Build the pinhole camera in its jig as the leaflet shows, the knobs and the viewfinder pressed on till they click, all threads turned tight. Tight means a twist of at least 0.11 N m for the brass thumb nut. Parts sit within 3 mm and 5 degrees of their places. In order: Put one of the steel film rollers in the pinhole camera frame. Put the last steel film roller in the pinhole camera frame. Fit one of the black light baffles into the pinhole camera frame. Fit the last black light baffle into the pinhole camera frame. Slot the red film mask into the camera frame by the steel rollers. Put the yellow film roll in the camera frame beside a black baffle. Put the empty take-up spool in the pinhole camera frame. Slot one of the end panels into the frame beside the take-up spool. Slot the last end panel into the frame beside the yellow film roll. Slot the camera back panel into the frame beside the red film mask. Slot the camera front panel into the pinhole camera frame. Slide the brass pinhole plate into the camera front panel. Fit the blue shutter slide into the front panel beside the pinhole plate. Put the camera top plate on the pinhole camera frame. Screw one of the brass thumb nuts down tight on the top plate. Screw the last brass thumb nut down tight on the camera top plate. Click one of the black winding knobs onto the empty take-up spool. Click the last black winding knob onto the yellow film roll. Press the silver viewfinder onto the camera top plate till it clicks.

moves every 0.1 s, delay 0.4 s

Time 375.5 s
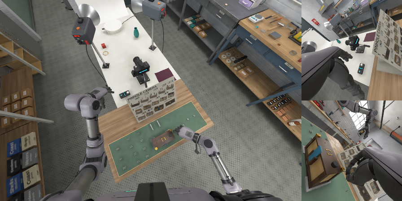C568 R544698263466585541412456518008t515531624i522563625m505545563r488543556l472540551e591633168 L428654313500600500470500404096t515512623i526395624m505394625r484394622l460398603e430648223 E497569

R464503476522481495500
R468503480519483495500
R475505484515487496500
R483507489510491497500
R492506494505495499500
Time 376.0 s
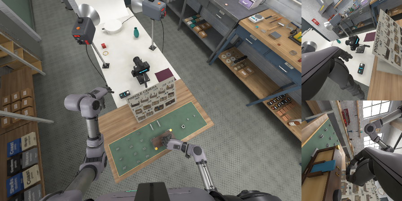C568 R522698250455565562411469467008t515531624i522563625m505545563r488543556l472540551e567635159 L428654313500600500470500404096t515512623i526395624m505394625r484394622l460398603e430648223 E497569

R497503498
R499501500499499500500
hold
hold
R501501500499500500500
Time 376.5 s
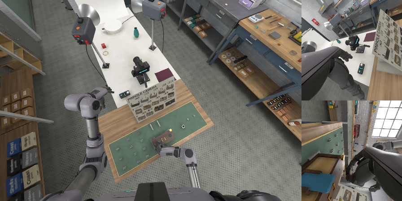C568 R512700244447554566417483447008t515531624i522563625m505545563r488543556l472540551e557635158 L428654313500600500470500404096t515512623i526395624m505394625r484394622l460398603e430648223 E497569

R501501499496500501500
R500502499495500502500
R500502500
R500502500
R500502500
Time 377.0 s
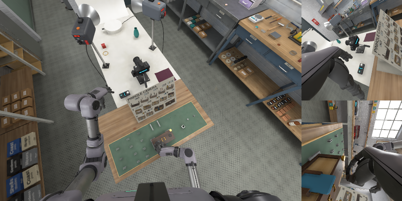C568 R512701244447555564417482447008t515531624i522563625m505545563r488543556l472540551e557636159 L428654313500600500470500404096t515512623i526395624m505394625r484394622l460398603e429648223 E497569

R500503500
R500505500
R500505500
R500506500
R500506500
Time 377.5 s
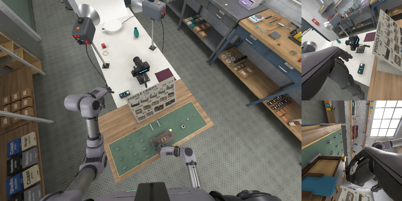C568 R512702244446556562418479448008t515531624i522563625m505545563r488543556l472540551e558636160 L428654313500600500470500404096t515512623i526395624m505394625r484394622l460398603e429648223 E497569

R500505500
R500504500
hold
R500500500
hold
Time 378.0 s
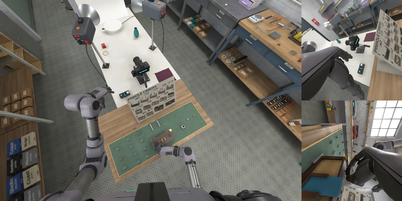C568 R512705244446556562418479448008t514531624i522563625m505545563r488543556l472540551e558637161 L428654313500600500470500404096t515512623i526395624m505394625r484394622l460398603e429648223 E497569

hold
R500500500
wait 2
Rt502508498i499492497
Rt501502499i500498499
Rt500499500i500501500
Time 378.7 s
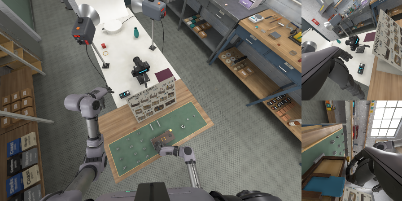C568 R512705244446556562418479448008t514531624i522563625m505545563r488543556l472540551e558637161 L428654313500600500470500404096t515512623i526395624m505394625r484394622l460398603e429648223 E497569

hold
Rt500499500i500501500
Rt500499500i500501500
Rt500497500i500503500
Rt501493500i501507500m500499504r500499503l500499503
Rt501492500i501507500m500500506r500499505l500499504
Rm500500506r500499505l500499505
Rm500500506r500499505l500499505
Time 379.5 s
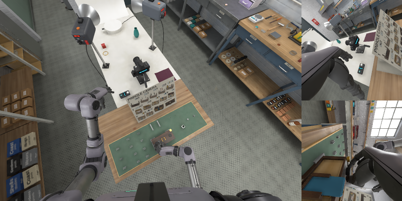C568 R512705244446556562418479448012t514528624i522566625m505545563r488543556l472540551e558637161 L428654313500600500470500404096t515512623i526395624m505394625r484394622l460398603e429648223 E497569

Rt500497500m500499505r500499505
R500498500m500499504r500499504l500499503
R500489500498500500500r500499503
R499482501494501500500m500500501
R497484502487503501500t500501500m500500501
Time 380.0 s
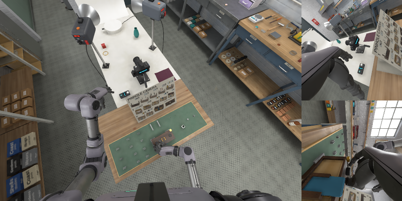C568 R512705244446556562418479448022t515521624i523573625m505544572r489541563l473538558e558637161 L428654313500600500470500404096t515512623i526395624m505394625r484394622l460398603e429648223 E497569

R496488503481504501500
R495492504476504502500
R495494504475504502500
R495495504474505502500
R494495504474505501500
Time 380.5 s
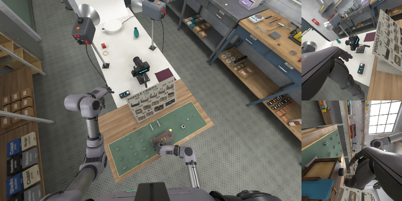C568 R511699244447566553416469455024t515520624i523573625m505543574r489540566l473537559e555637160 L428654313500600500470500404096t515512623i526395624m505394625r484394622l460398603e429648223 E497569

R495496504474505501500
R495496504475505502500
R496497503477504502500
R496498503481503501500
R498502502487502501500
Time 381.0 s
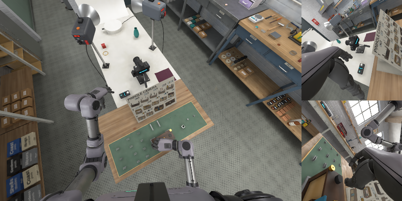C568 R508697245448583521414451483023t515520624i523573625m505543574r489540566l473537560e550641167 L428654313500600500470500404096t515512623i526395624m505394625r484394622l460398603e429648223 E497569

R499504501492502501500
R500504500496501500500
R499501501499500500500
hold
R500500500
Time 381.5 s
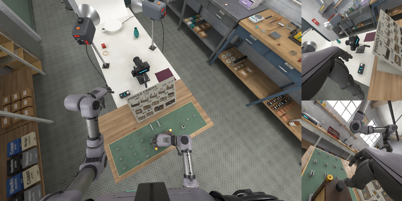C568 R507697245447585498415447503023t515520624i523573625m505543574r489540566l473537560e550644173 L428654313500600500470500404096t515512623i526395624m505394625r484394622l460398603e430648223 E497569

hold
hold
hold
R500501499
hold
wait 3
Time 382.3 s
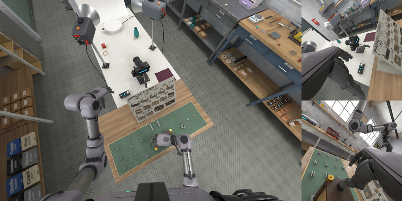C568 R506697245447585498415447504023t515520624i523573625m505543574r489540566l473537560e549644173 L428654313500600500470500404096t515512623i526395624m505394625r484394622l460398603e429648223 E497569

R500502500
R500503500
R500503500
R500503501
R500504501
R500504500
R500504499
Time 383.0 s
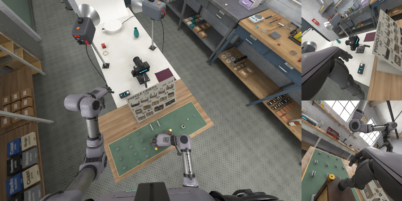C568 R506698245447585497415447504023t515520624i523573625m505543574r489540566l473537560e550644174 L428654313500600500470500404096t515512623i526395624m505394625r484394622l460398603e429648223 E497569

R500505499t500497501
R499505499t500495501
R499506499
R499506499t499491501
R499507499t499490502
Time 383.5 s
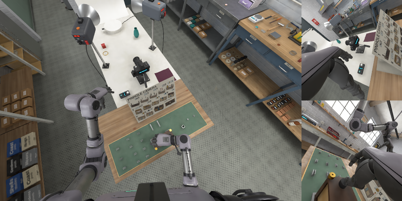C568 R507700245447585498415447504019t515524623i523573625m505543574r489540566l473537559e550644174 L428654313500600500470500404096t515512623i526395624m505394625r484394622l460398603e429648223 E497569

R498508498t498487502
R498508498t498485502
R497509498t497483502
Rt497481503
R499500499500500500500t496479503
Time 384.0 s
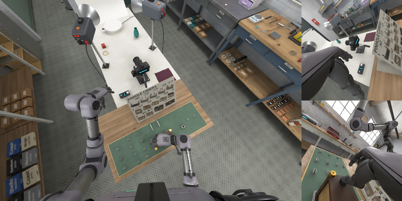C568 R507701246447585498415447503016t517527623i523573625m505543574r489540566l473537560e550644175 L429654313500600500470500404096t515512623i526395624m505394625r484394622l460398603e429648223 E497569

Rt496477503
R499502499t496477501
Rt496478501
Rt496477500
Rt495477500
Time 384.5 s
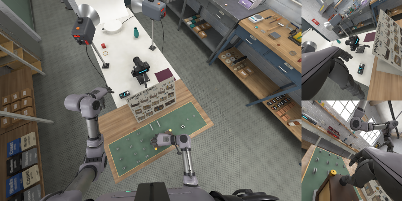C568 R507700246448585498415448504018t516525624i523573625m505543574r489540566l473537560e550644174 L428655313500600500470500404096t515512623i526395624m505394625r484394622l460398603e429648223 E497569

R501501499t495477500
R501493499t495476500
R502488499
R501486500
R500488500t501508500
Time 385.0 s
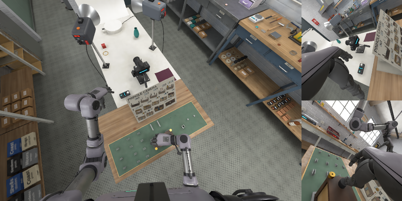C568 R507699246448585498415448504022t515521624i523573625m505543574r489540566l473537560e550644174 L428654313500600500470500404096t515512623i526395624m505394625r484394622l460398603e430648223 E497569

Rt503517500
Rt503518500
R500500500
hold
hold
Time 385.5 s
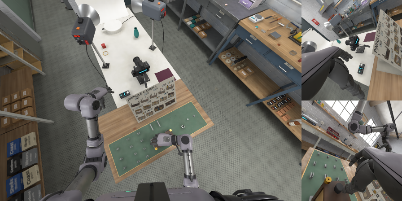C568 R507694246448585498415448503034t513509625i523573625m505543574r489540566l473537560e549643173 L428654313500600500470500404096t515512623i526395624m505394625r484394622l460398603e429648223 E497569

R509500505497503499500t501499500i500499500
R520501510493507498500t501503500i500498500
R530501516490511497500t501506499i500494499m500500499
R536502519488513496500t500501500i500499500m500501500
R541502522487515495500t500503500i500497500m500501500
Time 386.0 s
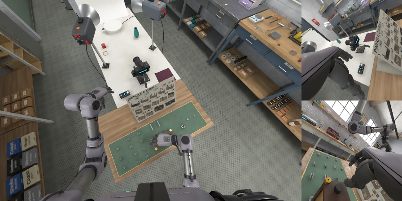C568 R508694246448585497415448506024t515519624i523573625m505543574r489540566l473537560e551644173 L428654313500600500470500404096t515512623i526395624m505394625r484394622l460398603e429648223 E497569

R545502523485517494500t499499501i500502501m500500501
R546502523485517494500
R547503524485517495500t500499500
R547503525485517495500i500501500
R546503524485517494500
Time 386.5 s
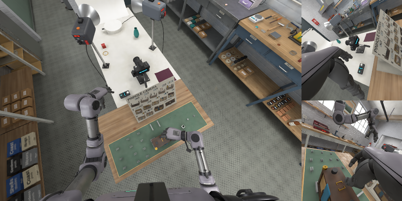C568 R528695256453588489416460538019t515523624i522569625m505544574r489540566l473537560e577643177 L428654313500600500470500404096t515512623i526395624m505394625r484394622l460398603e429648223 E497569

R546502524485517494500
R547503524485517494500
R546506524485517494500
R543511522486515494500
R531525516490511496500
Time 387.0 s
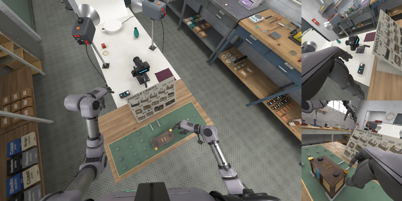C568 R554696269457587477431484570021t515522625i523571626m505544575r489540566l473537560e601636187 L428654313500600500470500404096t515512623i526395624m505394625r484394622l460398603e429648223 E497569

R517538509495507497500
R506543503
R501538500
R500528500
R499519500
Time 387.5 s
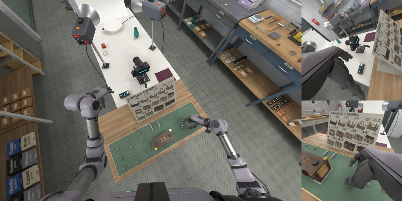C568 R573706278457585469449506586021t515522625i523571626m505544575r489540566l473537560e605636198 L428654313500600500470500404096t515512623i526395624m505394625r484394622l460398603e429648223 E497569

R500510500
R500503499500500500500
hold
hold
R500509500
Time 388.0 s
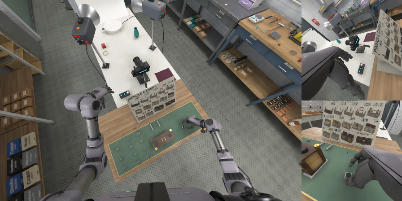C568 R573719279457585469450506586021t515522625i523571626m505544575r489540566l473537560e597642202 L428654313500600500470500404096t515512623i526395624m505394625r484394622l460398603e430648223 E497569

R501518501499500499500
R500520501
R500515501
R501509500
R500503500
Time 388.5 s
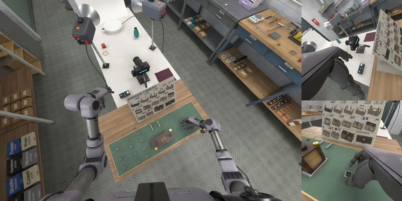C568 R573723278458585468450507586021t515522624i523571626m505544575r489540566l473537560e595643204 L428654313500600500470500404096t515512623i526395624m505394625r484394622l460398603e429648223 E497569

hold
hold
R500501500t500504500i500496500
R499502501t500506500i500494500
hold
R500498500t500505500i500494500
